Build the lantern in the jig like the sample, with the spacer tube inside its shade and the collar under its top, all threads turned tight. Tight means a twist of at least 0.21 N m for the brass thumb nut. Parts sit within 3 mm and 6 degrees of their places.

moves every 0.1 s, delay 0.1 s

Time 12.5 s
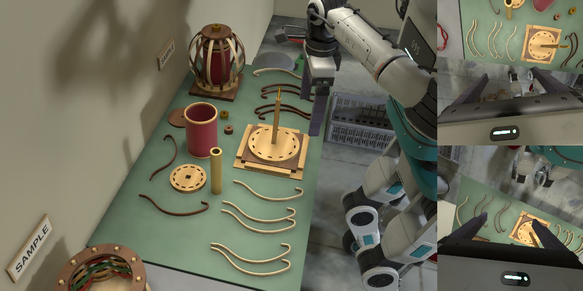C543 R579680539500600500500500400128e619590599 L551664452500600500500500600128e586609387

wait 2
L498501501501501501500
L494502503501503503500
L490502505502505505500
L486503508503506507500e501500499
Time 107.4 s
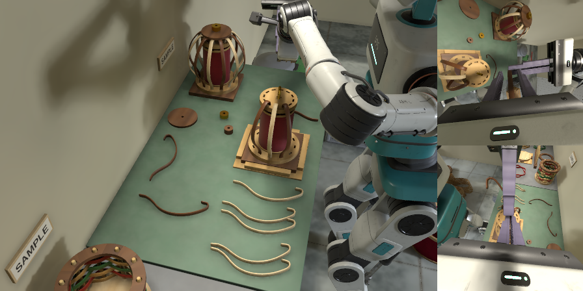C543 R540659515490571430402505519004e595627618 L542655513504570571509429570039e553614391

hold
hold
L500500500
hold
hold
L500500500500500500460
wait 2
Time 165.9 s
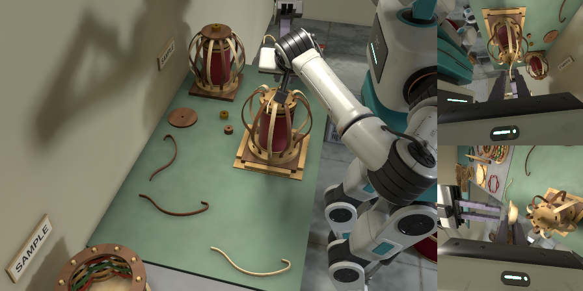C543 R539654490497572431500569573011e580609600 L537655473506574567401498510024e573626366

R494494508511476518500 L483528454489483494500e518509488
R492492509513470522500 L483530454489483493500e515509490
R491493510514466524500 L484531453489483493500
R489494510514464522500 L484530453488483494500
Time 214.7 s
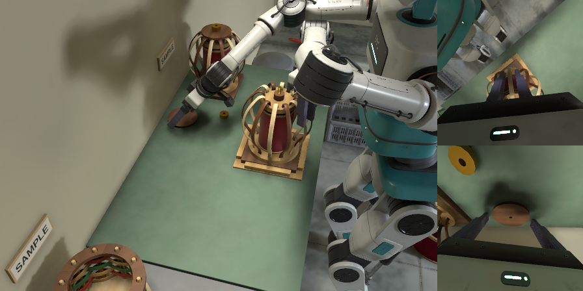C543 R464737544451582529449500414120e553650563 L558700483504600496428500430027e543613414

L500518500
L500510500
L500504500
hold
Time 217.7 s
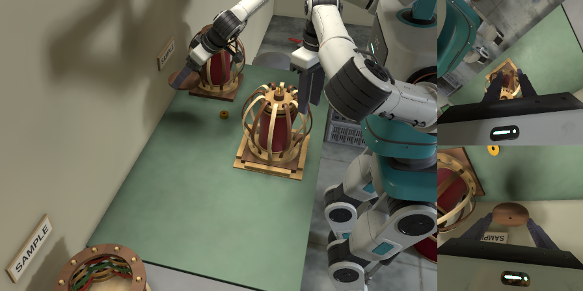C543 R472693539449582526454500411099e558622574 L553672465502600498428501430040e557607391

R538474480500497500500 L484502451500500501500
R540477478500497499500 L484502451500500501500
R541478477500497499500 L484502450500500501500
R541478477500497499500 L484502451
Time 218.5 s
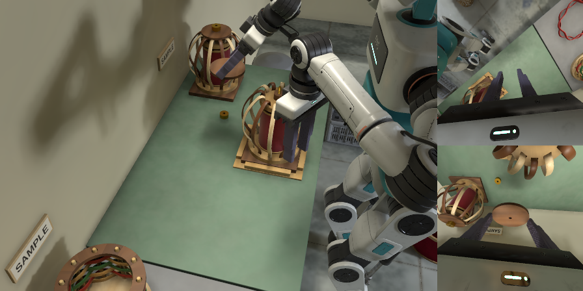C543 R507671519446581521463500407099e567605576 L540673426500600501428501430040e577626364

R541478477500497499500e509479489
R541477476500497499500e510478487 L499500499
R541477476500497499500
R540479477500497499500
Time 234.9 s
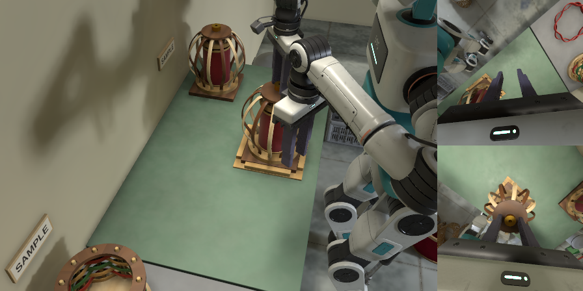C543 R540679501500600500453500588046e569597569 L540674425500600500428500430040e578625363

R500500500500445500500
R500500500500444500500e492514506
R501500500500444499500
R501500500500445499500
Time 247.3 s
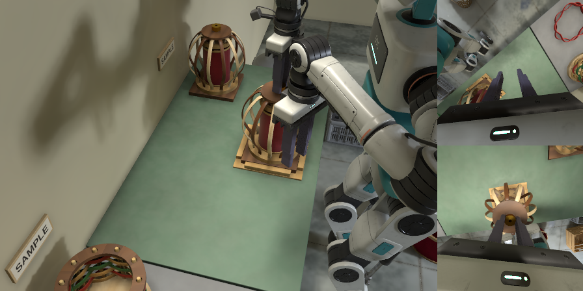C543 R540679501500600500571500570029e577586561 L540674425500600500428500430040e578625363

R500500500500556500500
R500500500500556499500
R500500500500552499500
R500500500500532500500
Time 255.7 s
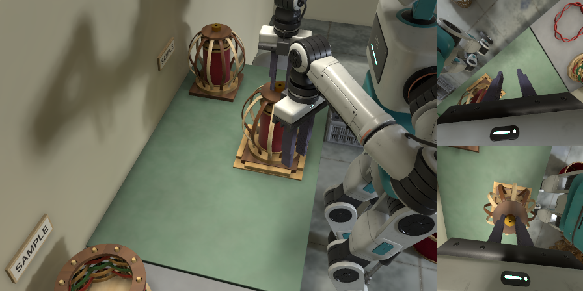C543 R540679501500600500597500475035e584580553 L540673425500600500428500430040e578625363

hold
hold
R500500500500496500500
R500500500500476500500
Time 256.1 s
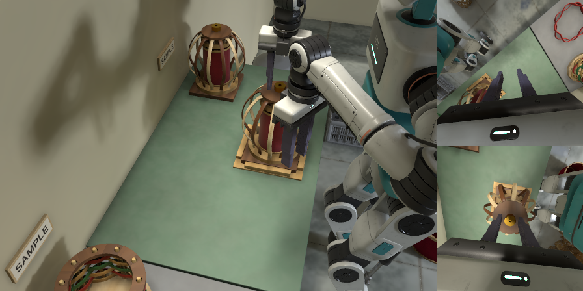C543 R540679501500600500597500477046e583580553 L540673425500600500428500430040e578625363

R500500500500455500500
R500500500500446500500e487512515
R500500500500444500500
R500500500500444500500
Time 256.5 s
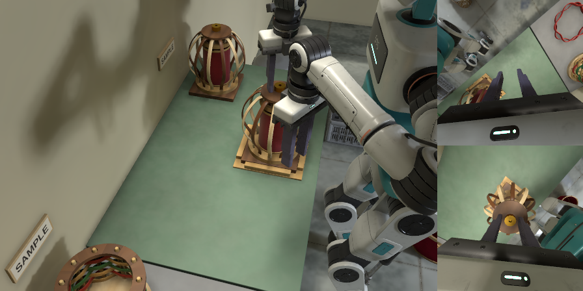C543 R540679501500600500591500541046e578585560 L540673425500600500428500430040e578625363

R500501500500444500500
R500500500500444500500
R500500500500444500500
R500500500500444500500e490515510
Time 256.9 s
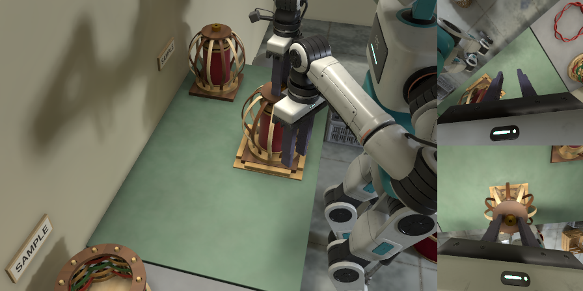C543 R540679501500600501529499596046e571593566 L540674425500600500428500430040e578625363

R500500500500443500500
R500500500500443500500
R500501500500444499500
R500500500500444499500e492515506
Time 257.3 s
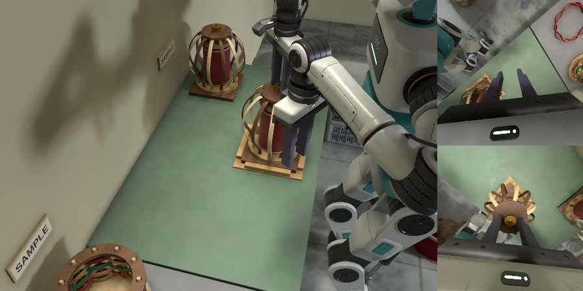C543 R540679501500600501446499584046e567601570 L540674425500600500428500430040e578625363

R500500500499444500500
R501500500499444500500
R500500500500444500500e493513503
R500500500500444500500
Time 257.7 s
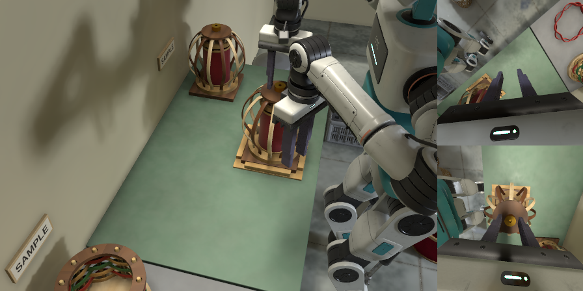C543 R540679501500600500401500515046e564607572 L540673425500600500428500430040e578625363

R500500500500443500500
R500501500500443500500
R500501500500444500500e495511500
R500500500501444500500
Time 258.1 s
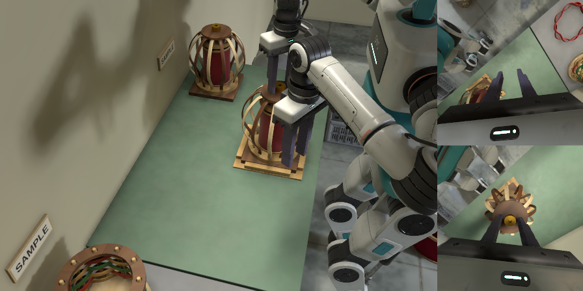C543 R540680501500600500431500427046e561613573 L540674425500600500428500430040e578625363

R500499500500448500500
R500500500500467499500
hold
hold
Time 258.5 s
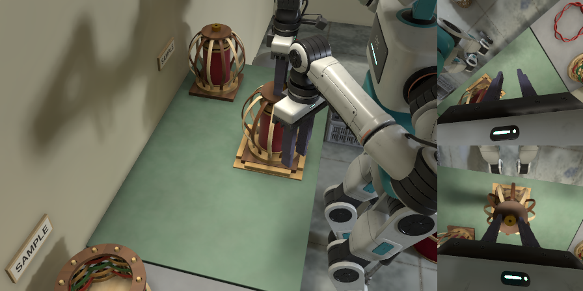C543 R540679501500600500475500403046e560616573 L540674425500600500428500430040e578625363

hold
hold
R500500500500500500460
R500500499500500500460
R500500499500500500460
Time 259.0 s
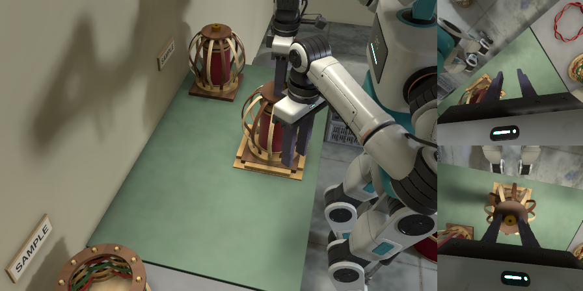C543 R540679501501600500475500403031e560616573 L540674425500600500428500430040e578625363

R500500500500500500460
R500500500500500500490
R500500500500500500490
R500500500500504500490
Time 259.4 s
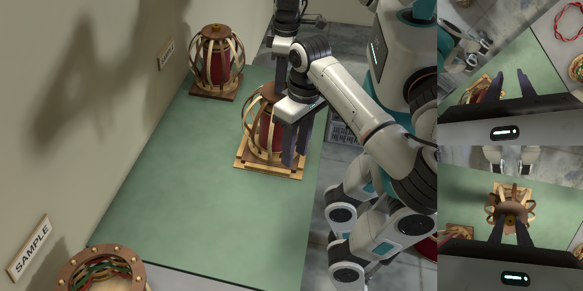C543 R540679501500600500475500403029e560616573 L540674425500600500428500430040e578625363

R500500500500523500500
R500500500500543500500e504489499
R500500500500552501500
R500500500500553501500
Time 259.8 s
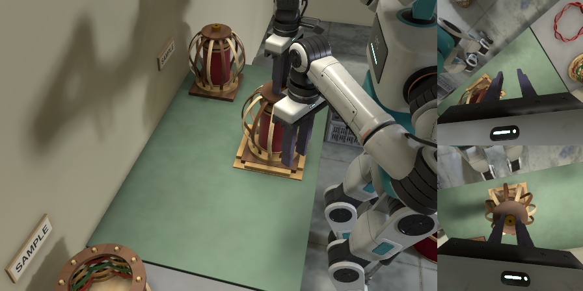C543 R540679501500600500429500430029e561613573 L540673425500600500428500430040e578625363

R500500500501554500500
R500500500501554500500e506485496
R500500500501554500500
R500500500501554500500
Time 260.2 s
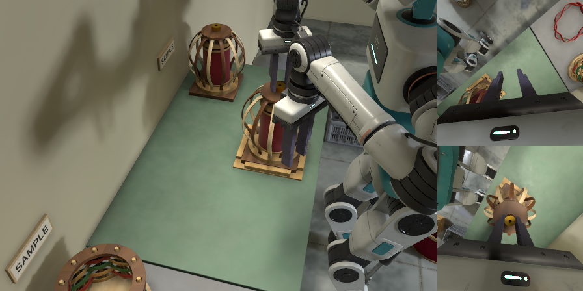C543 R540679501500600500400500504029e564607572 L540673425500600500428500430040e578625363

R500500500501554500500
R500500500501554500500e508483493
R500500500501554500500
R500500500501554500500
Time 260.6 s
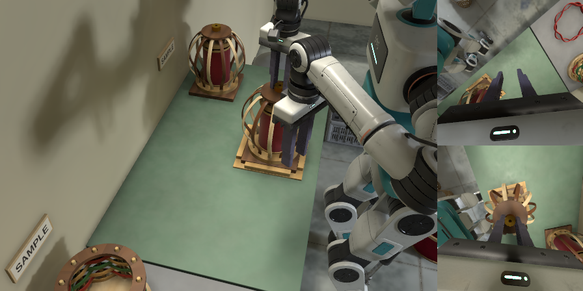C543 R540679501500600500435500576029e567601570 L540673425500600500428500430040e578625363

R500500500501554500500
R500500500501554500500e510483490
R500500500501554500500
R500500500501554500500
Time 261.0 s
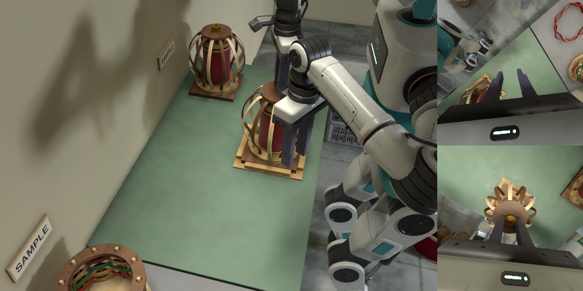C543 R540680501500600500520500598029e571594567 L540674425500600500428500430040e578625363

R500500500501555500500
R500500500501555500500e513482485
R500500500500555500500
R500500500500551500500
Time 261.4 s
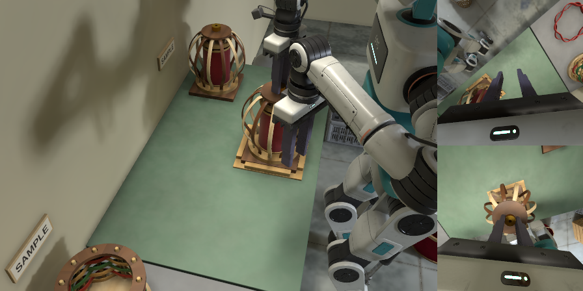C543 R540680501500600500580500561029e576587562 L540673425500600500428500430040e578625363

R500500499500532500500
R500500499500513500500
hold
hold
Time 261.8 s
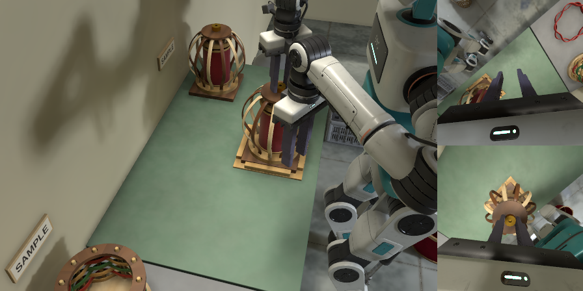C543 R540680501500600500593500537029e578585560 L540673425500600500428500430040e578625363

R500500499500501500517
hold
hold
hold
hold
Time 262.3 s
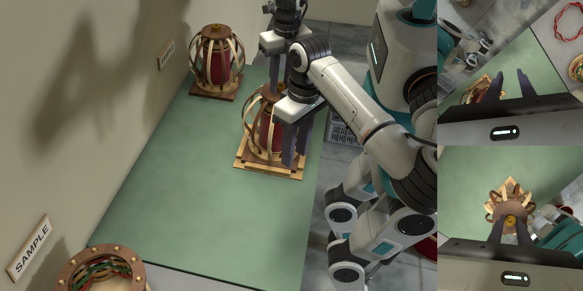C543 R540680501500600500593500536046e578585559 L540674425500600500428500430040e578625363

hold
R500498501
R500487501
R501475503
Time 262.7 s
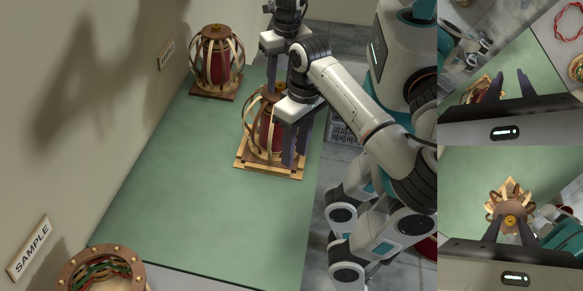C543 R540677501500600500593500536046e579584560 L540674425500600500428500430040e578625363

R508471516
R516473531
R521479541
R522484544
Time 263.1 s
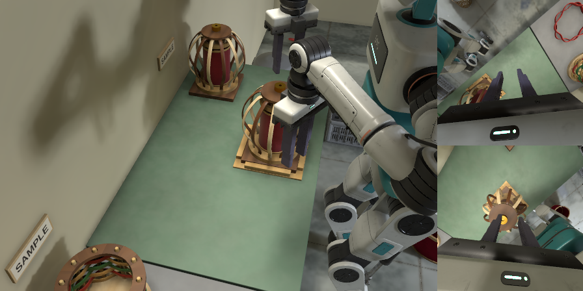C543 R547665515499600500593501536046e589580572 L540673425500600500428500430040e578625363

R523486545e523508548
R523486545e518518552
R521487545e521518545
R519489541e521518538
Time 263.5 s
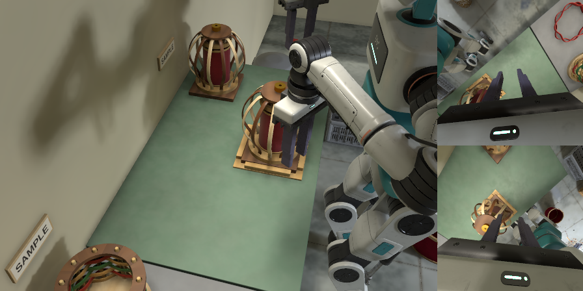C543 R556660532499600499593501536046e599586594 L540673425500600500428500430040e578625363

R515492529501500499500e513518528
R509495518e507513516
R504497509e503505506
hold
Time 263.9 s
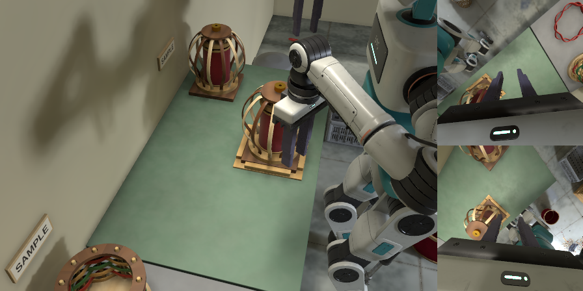C543 R561657541500600500593500536046e604591602 L540674425500600500428500430040e578625363

R500500500
hold
hold
hold
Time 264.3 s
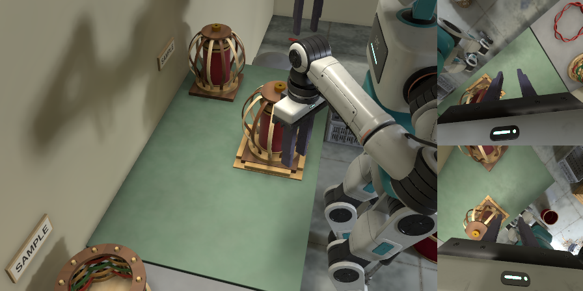C543 R561657541500600500593500536046e604591602 L540674425500600500428500430040e578625363

hold
hold
hold
hold
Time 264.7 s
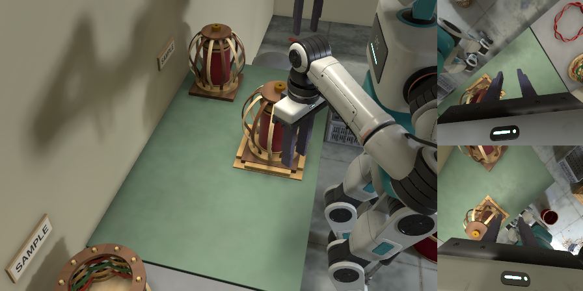C543 R561657541500600500593500536046e604591602 L540674425500600500428500430040e578625363

hold
hold
hold
hold
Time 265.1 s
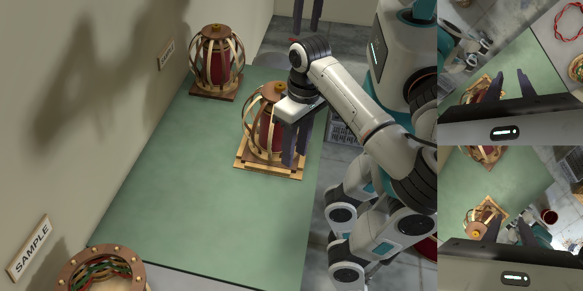C543 R561657541500600500593500536046e604591602 L540674425500600500428500430040e578625363

done
